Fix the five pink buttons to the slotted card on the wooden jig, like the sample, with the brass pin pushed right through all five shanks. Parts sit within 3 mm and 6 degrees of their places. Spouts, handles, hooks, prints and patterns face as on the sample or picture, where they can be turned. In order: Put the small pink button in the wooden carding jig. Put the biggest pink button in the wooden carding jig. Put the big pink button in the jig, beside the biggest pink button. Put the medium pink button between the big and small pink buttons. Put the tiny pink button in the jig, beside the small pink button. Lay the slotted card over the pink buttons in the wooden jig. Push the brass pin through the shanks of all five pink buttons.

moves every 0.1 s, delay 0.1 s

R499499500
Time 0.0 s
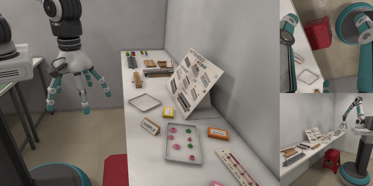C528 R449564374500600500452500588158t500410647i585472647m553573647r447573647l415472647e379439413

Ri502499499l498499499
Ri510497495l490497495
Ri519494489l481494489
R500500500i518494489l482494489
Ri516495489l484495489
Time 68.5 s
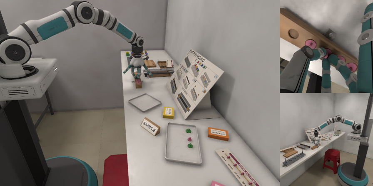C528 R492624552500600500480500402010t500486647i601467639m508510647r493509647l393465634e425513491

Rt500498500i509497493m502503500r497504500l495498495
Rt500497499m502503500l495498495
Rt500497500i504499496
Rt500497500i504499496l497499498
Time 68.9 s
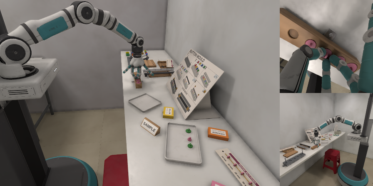C528 R492624552500600500480500402016t500484646i609464632m509512646r491513646l391464632e425513491

Rt500499500
R499497499l497499497
R499493499t500501500
R500487498l499500499
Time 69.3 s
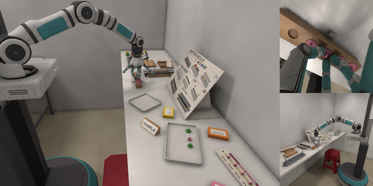C528 R492624552500600500480500402018t500482646i613463629m510513646r490513647l388463630e424512491

R502483494500498500500
R506482488500495500500
R512482479500491500500
R518484471500487500500
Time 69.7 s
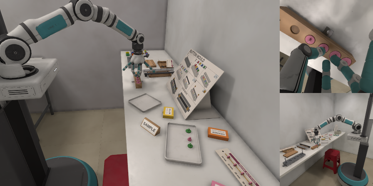C528 R493618549500600500483500401017t500483646i613463629m510513646r490513647l388463629e424509489

R525486462500482500500
R528488456500477500500
R530490454500473500500
R530492454500471500500
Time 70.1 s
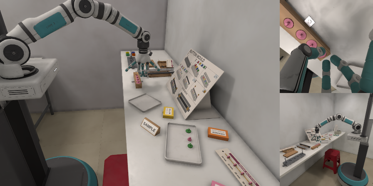C528 R505612532500600500514500401017t500483646i613463629m510513646r490513647l388464629e429505479

R531494453500471500500
R531493453500471500500
R530494453500470499500
R530494453500470499500
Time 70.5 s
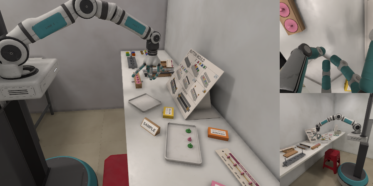C528 R516610515499600500550501413017t500483646i613463629m510513646r490513647l388464629e434505472

R530493453499472500500
R530493454499475500500
R528494457500480500500
R524495462500484499500
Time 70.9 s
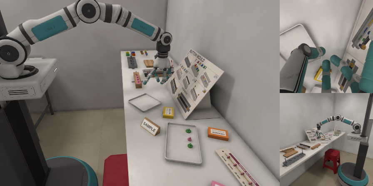C528 R530608495500600500581500441017t500483646i613463629m510513646r490513647l388464629e439509463

R519496469500489499500
R514496477500493500500
R507497487
hold
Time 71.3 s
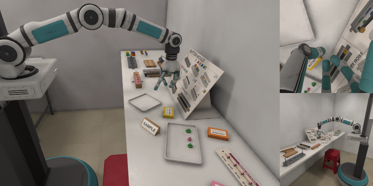C528 R539606482500600500590500456017t500483646i613463629m510513646r490513647l388464629e444515457

R499499499
hold
B500499500
B500492500
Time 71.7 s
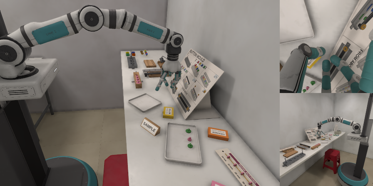C528 R539606481500600500590500457017t500483646i613463629m510513646r490513647l388464629e444516456

B499479500
B498464500
B497452500
B497444500
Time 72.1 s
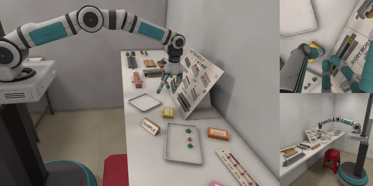C528 R541606470500600500590500457017t500483646i613463629m510513646r490513647l388464629e445515448

B497440501
B497441501
B498447500
B498456500
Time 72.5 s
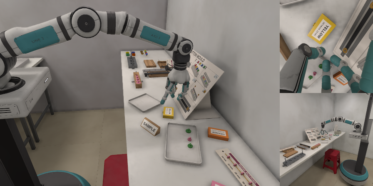C528 R543606445500600500590500457017t500483646i613463629m510513646r490513647l388464629e447516424

B498468500
B499483500
hold
hold
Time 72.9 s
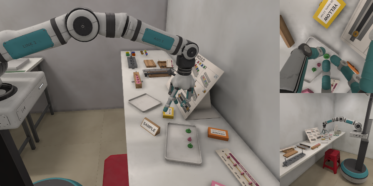C528 R544606433500600500590500457017t500483646i613463629m510513646r490513647l388464629e449516409

hold
hold
hold
hold
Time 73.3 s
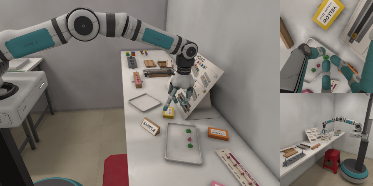C528 R544606434500600500590500457017t500483646i613463629m510513646r490513647l388464629e449516410

hold
hold
R501502489500497500500t500501500m499499500r501499500
R504505478500494500500t500502499i499500501m499499499r502498499
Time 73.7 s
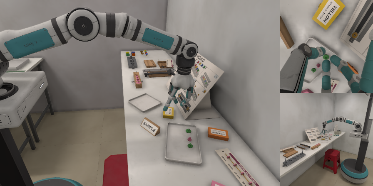C528 R545606432500600500591500458017t500484646i613463629m510513646r490513647l388464629e449516409

R507509468500489500500t500505497i496501504m497496497r504495497l504501503
R509511463500484500500t500501500i500500501m499500500r501499500l499500500
R511513458500481500500t500502499i499500501m499499499r501498499l501500501
R511514455500480499500t500504498i497501502m498497498r502497498l504501503
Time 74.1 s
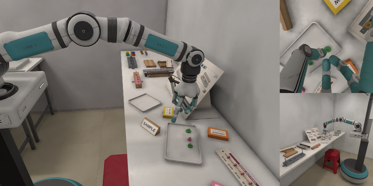C528 R548611420499600500597501475011t500486645i612464630m508511645r492511646l388464630e451518404

R510515457500480499500t500506497i494502505m497495497r503495497l506502505
R508514463500482500500t500504498i493502506m497496498r503497498l506502505
R506514472500487500500i495502504m498498499l506502505
R504512480500492499500t500494504i509497492m502505503r498505503l494498495
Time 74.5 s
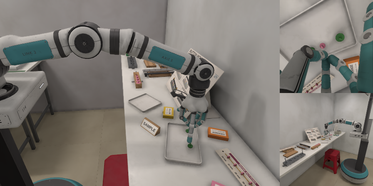C528 R552617403500600500600500503003t500491642i603466638m507508643r494507644l394466635e454526396

R502507489500496499500m502504503
hold
Rt500498501r499502501
R499498500500500500500
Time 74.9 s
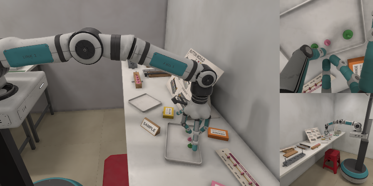C528 R554620399500600500600500508013t500486646i612464630m509511646r492511646l388464630e455530394

hold
hold
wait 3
R498499500
hold
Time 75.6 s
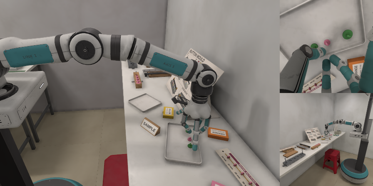C528 R554620399500600500600500508014t500485647i613463629m509512646r491512647l388463630e455530394

hold
hold
R496507502
R493516505
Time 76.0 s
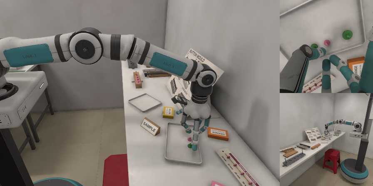C528 R553621400500600500600500508014t500485647i613463629m509512646r491512647l388463630e455530394

R494519504
R497517501
R498515499
R499512499
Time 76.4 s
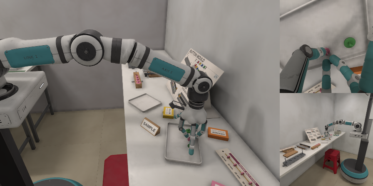C528 R552629401500600500600500508014t500485647i613463629m509512646r491512647l388463630e455531395

R499506500
hold
hold
R499499499
hold
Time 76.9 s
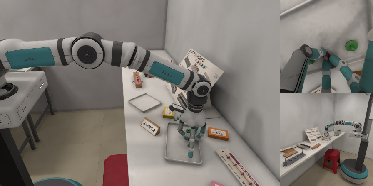C528 R552631401500600500600500508014t500485647i613463629m509512646r491512647l388463630e456534395

Rt500502500m499499500r501499500
Rt500505500m497497500r503496500
Rt500505500
Rt500505500m497496500r503495500
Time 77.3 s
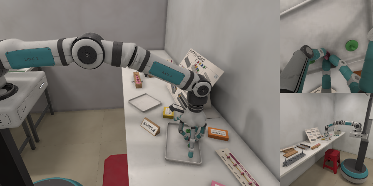C528 R552631401500600500600500508011t500487647i613463629m508511646r492511647l388463630e456534395

Rt500501499m499499499r501498499
Ri499501501l501500501
Ri498501502r501499498l502501502
Ri498501502
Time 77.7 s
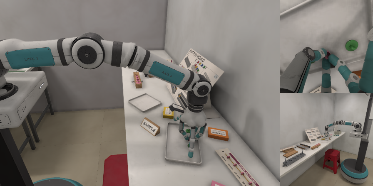C528 R552631401500600500600500508008t500488647i612464630m507510647r493509647l388463630e456534395

hold
hold
hold
hold
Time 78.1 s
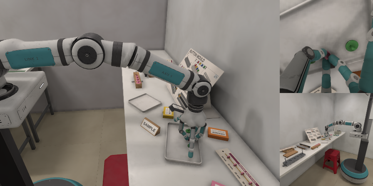C528 R552631401500600500600500508008t500488647i610464631m507510646r493509647l389464631e456534395

R499498499
R498495500
R498491500
R499489500
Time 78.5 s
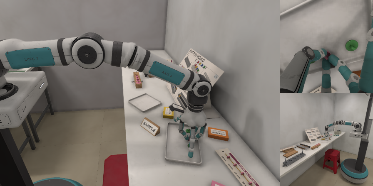C528 R552630401500600500600500508008t500488647i610464632m507510646r493509647l389464631e455532395

R499488499
R496485499
R493481498i499500501r501499499l501500501
R485476495
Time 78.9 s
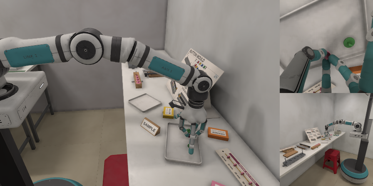C528 R551626401500600500600500508008t500488647i610464632m507510646r493509647l389464631e455529395

R474475492
R463478490t500502499i501500499m500499500
R455483488500499500500
R450489486
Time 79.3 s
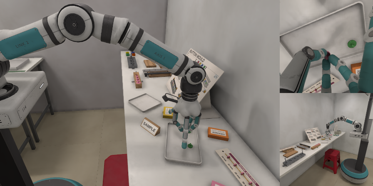C528 R541617398501600500600499508008t500488647i610464632m507510647r493510647l390464632e449509393

R447493485i499500500l499500499
R446496485500499501500
R446496485
R446497485m498499499r501500500l501500501
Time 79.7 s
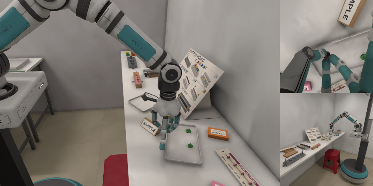C528 R520613392501600500600499510008t500488647i609465632m508510647r493510647l390464632e437489390

R446497485
R446498485500499501500
R447498485m499499499l499500499
R447497485
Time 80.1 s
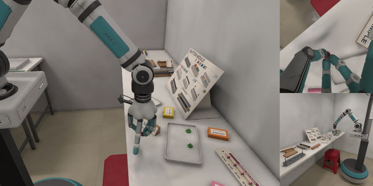C528 R497612386501600500599499511009t500489646i609465632m508510647r493510647l390464632e424477388

R447497485
R446497485
R447497486499499501500
R452498487t500501500
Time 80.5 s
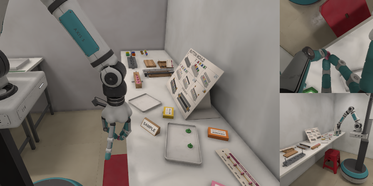C528 R474611380501600500599499511009t500489646i609465632m508510647r493510647l391465633e411468385

R457498488
R465498490
R473498492
R485499495
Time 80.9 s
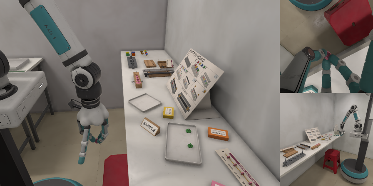C528 R454610375500600500599500512009t500489647i609465632m508510647r493510647l391465633e399462384

Rt500501499
hold
hold
hold
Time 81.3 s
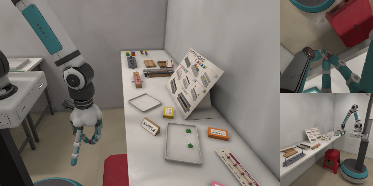C528 R452610374500600500599500512009t500489647i609465632m508510647r493510647l391465633e398462384

hold
hold
Rm498499499r502499499
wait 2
Rm499499499 B500502500
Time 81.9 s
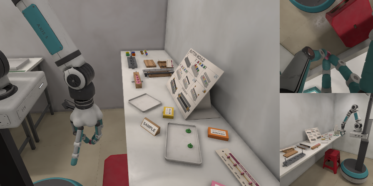C528 R452610374500600499599500512008t500489647i609465632m507510647r493510647l391465633e398462384

B500508500
B501518500
B502529500
Rr501499499 B502539500
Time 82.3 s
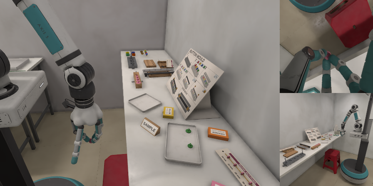C528 R451611379500600500599500512008t500489647i609465632m508510646r493510647l391465633e397462391

B502547500
B503553499
Rr501499500 B503559499
R500500500 B503564500
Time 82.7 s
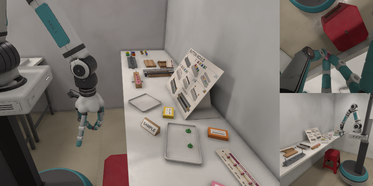C528 R449610400500600500599500511008t500489647i609465632m508510646r493510647l391465633e395462413

B503567500
B503568500
B503567500
B503566500
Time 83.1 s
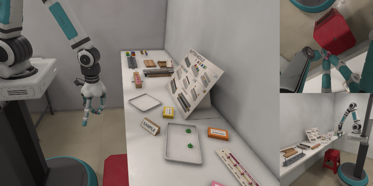C528 R446611429500600499599500511008t500489647i609465632m508510646r493510647l391465633e392462442

B503562499
Rr501499499 B503558499
B503551500
B502544500
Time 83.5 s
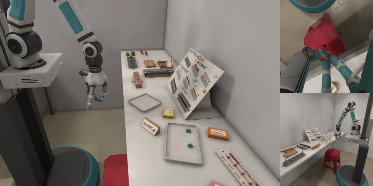C528 R443611455500600499599500511008t500488647i609465632m508510646r493510647l391465633e390462467

B501535500
R499499498501500500500 B501526500
B501515500
B501506500
